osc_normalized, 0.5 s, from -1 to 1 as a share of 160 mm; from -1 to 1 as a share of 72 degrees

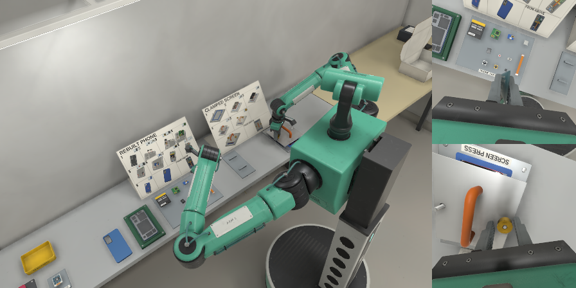R 488 -240 44, 0 0 -100, -29 96 0, 37. L 485 330 236, 41 0 -91, -1 -100 0, 11. Base. Camera -288 865 1357, 54 -45 -71, -71 -70 -9

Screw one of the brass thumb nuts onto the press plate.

[0.001, 0.008, 0.001, -0.004, -0.001, -0.466, 1.00, 0.000, 0.000, 0.000, 0.000, 0.000, 0.000, 0.82, 0.000, 0.000, 0.000]
